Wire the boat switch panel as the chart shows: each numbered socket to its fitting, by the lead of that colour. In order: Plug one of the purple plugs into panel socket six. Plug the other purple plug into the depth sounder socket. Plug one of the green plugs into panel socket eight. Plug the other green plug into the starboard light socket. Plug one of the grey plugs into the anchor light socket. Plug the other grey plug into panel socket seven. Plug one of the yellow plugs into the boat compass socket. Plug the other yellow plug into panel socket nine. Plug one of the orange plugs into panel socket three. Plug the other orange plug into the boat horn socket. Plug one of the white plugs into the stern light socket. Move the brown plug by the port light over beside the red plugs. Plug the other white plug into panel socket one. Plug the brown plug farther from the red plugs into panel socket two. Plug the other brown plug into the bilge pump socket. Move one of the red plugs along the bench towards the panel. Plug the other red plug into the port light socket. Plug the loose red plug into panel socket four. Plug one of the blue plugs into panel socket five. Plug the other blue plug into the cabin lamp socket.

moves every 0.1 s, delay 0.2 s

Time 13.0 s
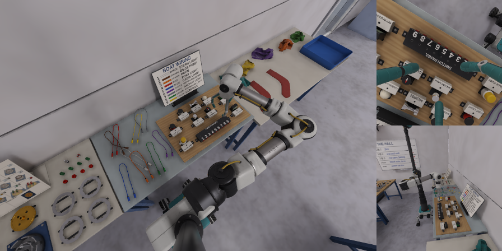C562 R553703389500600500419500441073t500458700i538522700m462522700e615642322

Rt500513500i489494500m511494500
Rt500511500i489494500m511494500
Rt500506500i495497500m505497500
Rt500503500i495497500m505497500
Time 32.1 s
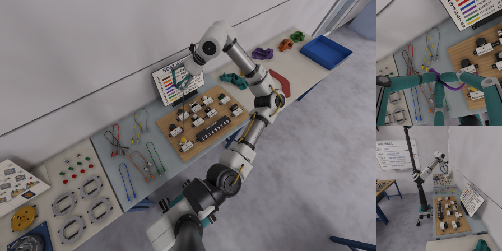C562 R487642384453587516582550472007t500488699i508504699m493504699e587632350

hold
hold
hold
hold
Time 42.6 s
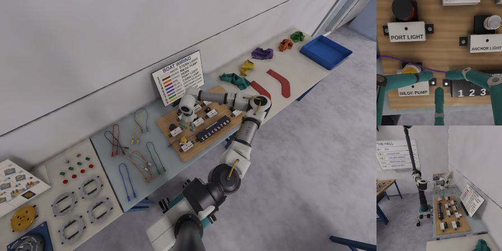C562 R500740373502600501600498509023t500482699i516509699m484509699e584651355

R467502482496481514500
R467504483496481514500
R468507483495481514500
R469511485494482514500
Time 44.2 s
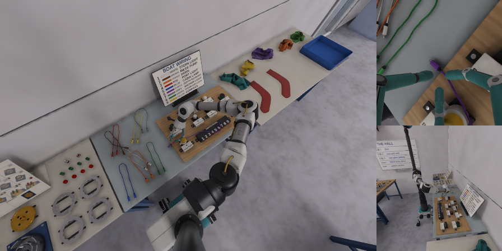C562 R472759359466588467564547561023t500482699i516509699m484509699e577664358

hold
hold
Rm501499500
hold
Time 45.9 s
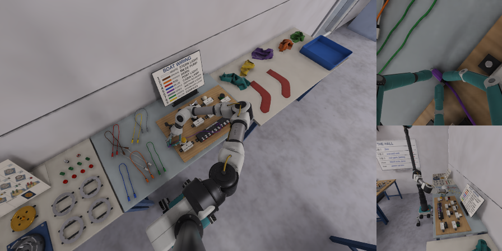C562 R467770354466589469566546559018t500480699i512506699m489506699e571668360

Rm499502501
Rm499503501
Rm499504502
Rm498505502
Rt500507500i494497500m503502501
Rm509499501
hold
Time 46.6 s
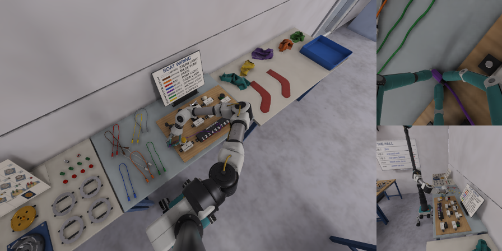C562 R467771354466589469566546559017t500480699i512506699m489506700e571669360

Rm509499501
Ri497499500m509498499
Ri495499499m509498496
Ri492499499m504500497
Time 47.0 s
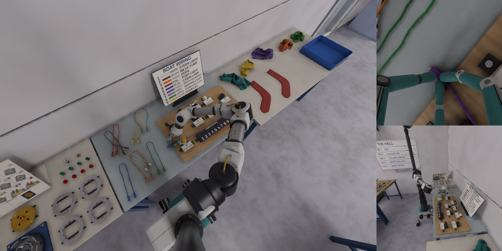C562 R467771354466589469566546559005t500487699i508503700m495503702e571669360

Ri489500498m498502498
Ri487500496m496504498
Ri487500495m495504498
Ri491500496m499503498
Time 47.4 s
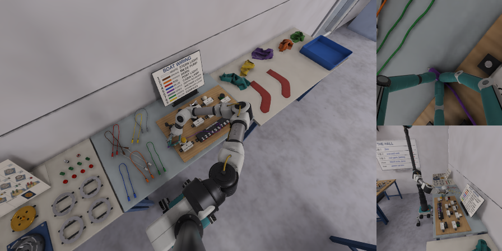C562 R467771354465589469566546559005t500487699i505503700m493503700e571669360

hold
hold
hold
hold
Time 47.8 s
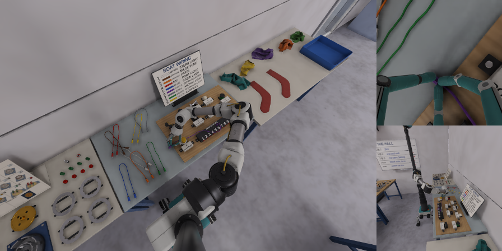C562 R467771354466589469566546559007t500487699i500504698m488505698e571669360

Rt500495500i517506501m496504501
Ri521507501m495505501
Ri520507502m494506502
R500498499i507503501m494506502
R501490499
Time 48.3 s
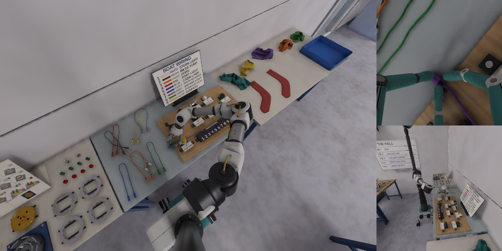C562 R467771354465589469566547559020t500483699i516508699m487506698e571669360

R502480500m495506502e507490499
R508472505i498500500m496505501e512486497
R514470510i497499500m501499500
R517474513m502497499
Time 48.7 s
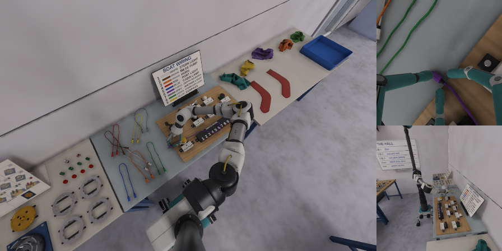C562 R467768354466589469566546559028t500482699i519510700m482511700e572668360

R516481512m503497499
R510488507i499500500
Rm501499500
R501498500
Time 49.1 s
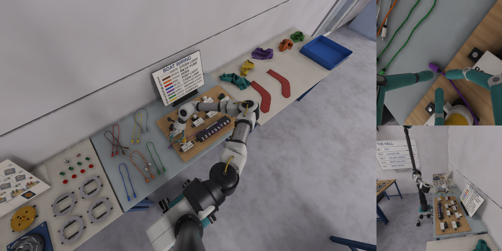C562 R473759358465589469566546559025t500482699i516509699m483510700e577663358

R500499499500500500500
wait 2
R498498498502492500500
R495497496505485500500
R493496496507479500500
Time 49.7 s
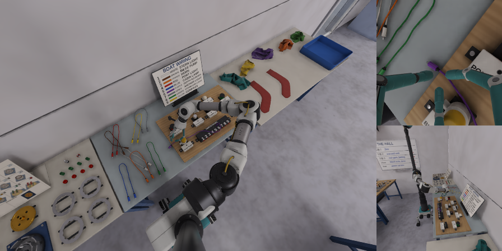C562 R473758359465588469566547559024t500482699i516509699m484509700e578663357

R492496495508478500500
R493496495508477500500
R493497495508477500500
R493496495508477500500
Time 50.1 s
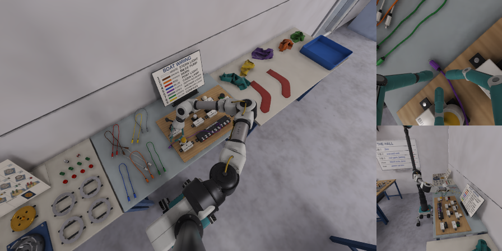C562 R472758358471590468553543574024t500482699i516509699m484509700e574663359

R492496495508477500500e481495508
R493496494508477500500
R493497494508477499500
R493497494508477499500
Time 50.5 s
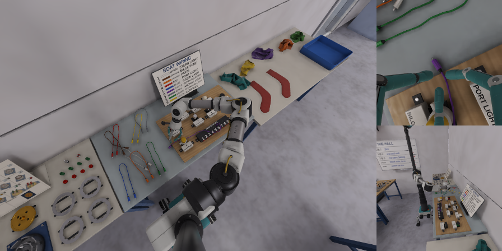C562 R470757357480593470530535589024t500482699i516509699m484509700e568662362

R493497494508477500500
R493496494508477500500
R493496494508478500500
R493496494508478499500
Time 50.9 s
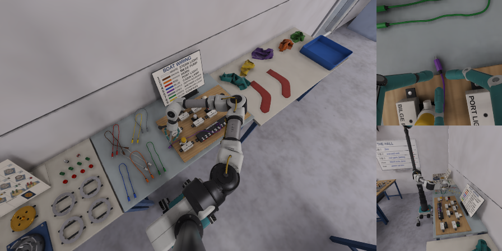C562 R469757356488596474505526596024t500482699i516509699m484509700e562661364

R493497494508477499500
R493497494508477500500
R494496494508477500500
R494496494508477500500e488493503
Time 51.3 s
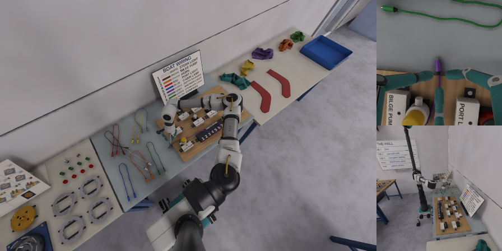C562 R467756355494598481479517596024t500482699i516509699m484509700e556659366

R494496493508477500500e487491503
R494497493508477499500e487492503
R494497493508478500500
R494497493507478499500
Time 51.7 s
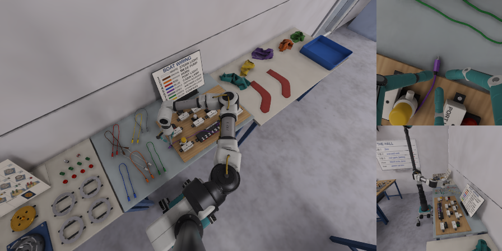C562 R465755354498599489454509588024t500482699i516509699m484509700e551657367

R494497494507479500500
R495497496505484500500
R498498497
hold
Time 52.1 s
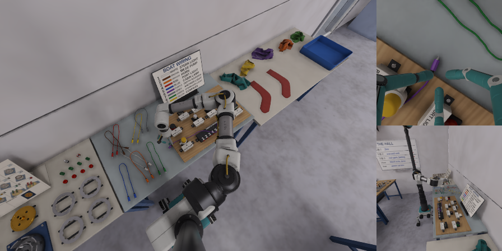C562 R463755353500600497432502574024t500482699i516509699m484509700e547655368

hold
hold
hold
R501512496500499500500
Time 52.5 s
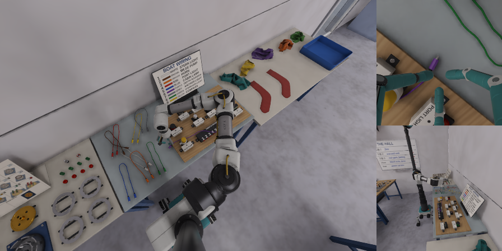C562 R463754353500600500427500568024t500482699i516509699m484509700e546655368

R503526495500497500500
R505539493500496500500
R504541494501496500500
R503537495
R502529497
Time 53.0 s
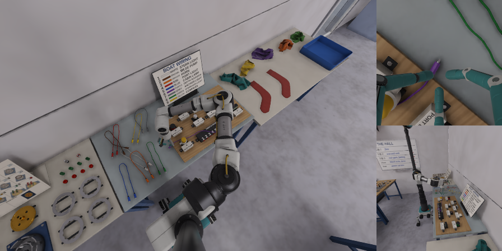C562 R464761352500600499425500566024t500482699i516509699m484509700e546658368

R500517498
hold
hold
hold
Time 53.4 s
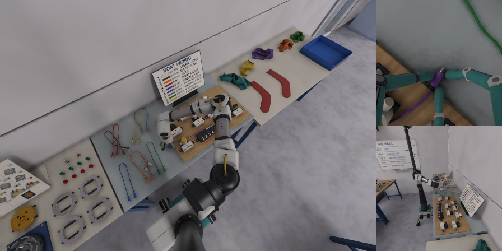C562 R465772351500600500424500565023t500482699i516509699m485509699e544664368

hold
Rt500504500i496498500m504497500
hold
Ri496497500m505497500
Rt500501500i499499499m501499499
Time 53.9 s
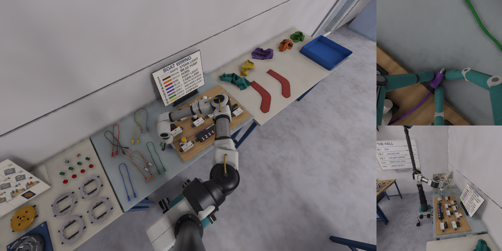C562 R465773351500600500424500565020t500484699i514508700m486508700e544664368

Rt500504499i494496498m506496498
Rt500509497i489493496m510494496
Rt500511496i486492495m513492495
Rt500512496i491493496m509493496
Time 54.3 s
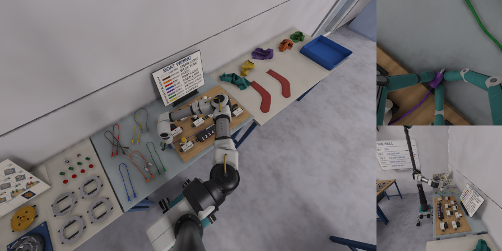C562 R465773351500600500424500565015t500485699i512508699m489507699e544664368

Rt500513496i495492497m506491497
Rt500512496i497492498m504490497
Ri498491498
hold
Ri498491498m503489497
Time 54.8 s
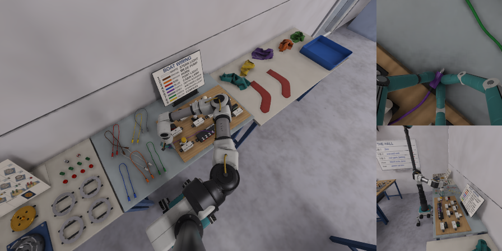C562 R465773351500600500424500565008t500486699i506506697m494506698e544664368

hold
hold
R496496496500502500500i499491499m502489498
R491493493500506500500
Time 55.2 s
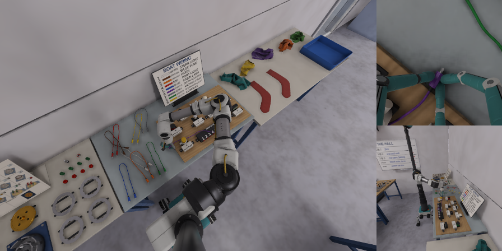C562 R465773351500600500424500565008t500485699i506505697m494505698e544664368

R482493488500512500500e485497502
R477496485500516500500i500491499
R478502485500515500500
R483505488500511500500
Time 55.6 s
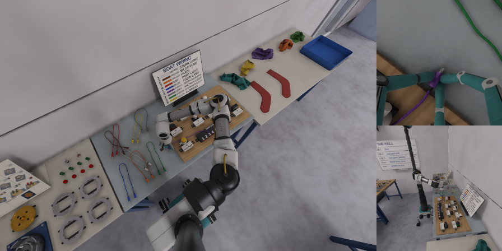C562 R462772349500600500428500569008t500485699i506505698m493505698e541664368

R491505493
hold
hold
hold
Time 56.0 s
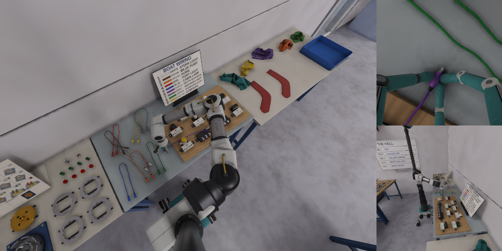C562 R456773345500600500438500579008t500484699i506505698m494505698e534665368

Rt500507498i500496499m501495499
Rt500501500i500500501m500500501
Rt500499500i501500500m499500500
Rt500499500i502501500m498501500
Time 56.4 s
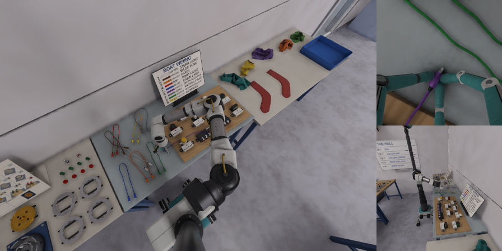C562 R456773345500600500439500579008t500484699i506505698m494505698e534665368

Rt500498500i503501500
Rt500498499i504501500m497501499
Rt500498499
Rt500499500m498501500
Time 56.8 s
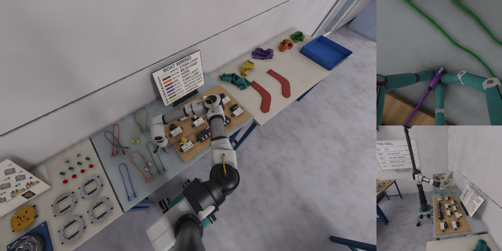C562 R456773345500600500439500579013t500482700i508506698m492506699e534665368

Rt500501501i504502501m495502501
Rt500502501i505502501
Rm496502501
Rm498501501
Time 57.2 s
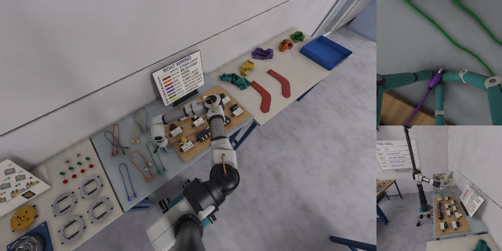C562 R456773345500600500439500579018t500480699i511507698m489507698e534665368

R500495498
R500489499m499500500
R500481500i501501500
R499473501
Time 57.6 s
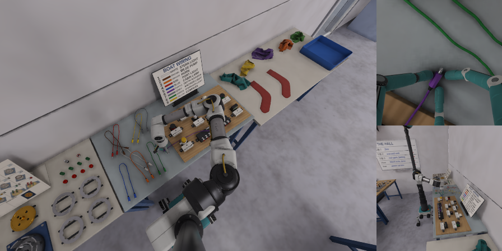C562 R456773345500600500439500579022t500482700i515509699m485509699e534665368

R499468502
R498465504
R498467504
R498472504
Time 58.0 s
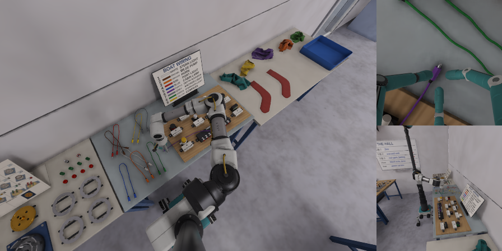C562 R456766346499600500439500579023t500482700i516509699m484509699e536662369

R499480502
hold
hold
hold
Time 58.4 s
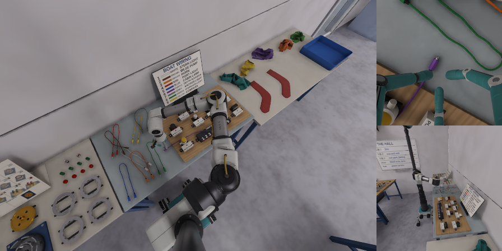C562 R455757347499600500439500579024t500482700i516509699m484509699e538657369

hold
R502499500498507500500
R504500501495514500500
R506501502493520501500
R506501501493522501500
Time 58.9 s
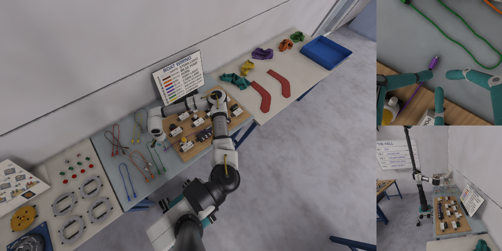C562 R456755348500600499440500580024t500482700i516509699m484509699e538657369

R507501502493522501500
R506501501493522501500
R506501502493522501500e519505497
R506501502493522501500e520504497
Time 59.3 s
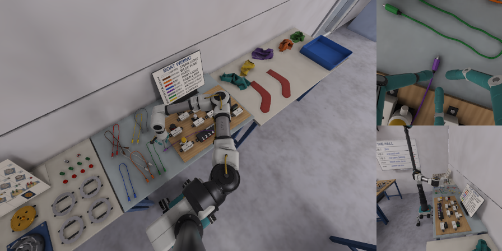C562 R457756348498600492461507592024t500482700i516509699m484509699e543659368

R507501502493522501500e520502497
R507502501493522501500
R507501501493522501500
R507500501493522501500
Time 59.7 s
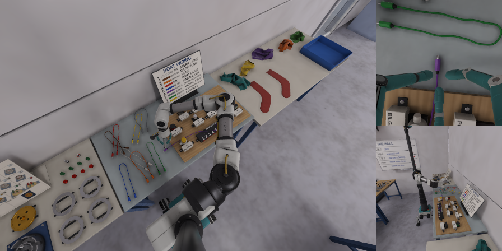C562 R459756349494599484485515598024t500482700i516509699m484509699e549661368

R507501501492522501500
R507501501493522501500
R507501501493522501500
R507501501493522501500
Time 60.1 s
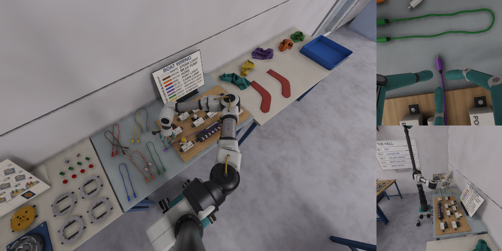C562 R461756349488597478511523597024t500482700i516509699m484509699e556662366

R507501501493522501500
R507501501493522502500
R507501500493521502500
R507501500493522501500
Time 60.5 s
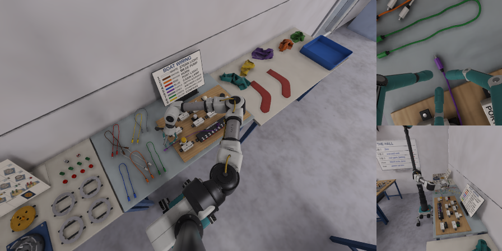C562 R463757350480595474535531588024t500482700i516509699m484509699e562663364

R507501500493522501500
R508502500492522501500
R508501500492522501500e523499490
R508501500493520501500
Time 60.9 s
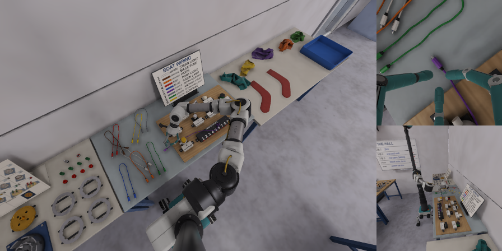C562 R465758350472592473556539574024t500482700i516509699m484509699e569664361

R505501500496514501500
R501500499498508501500
hold
hold
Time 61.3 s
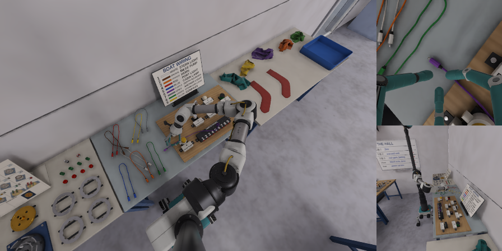C562 R467759351465589473570545555024t500482700i516509699m484509699e575665359

hold
R495509495495498506500
R489520492491497511500
R485531490488497516500
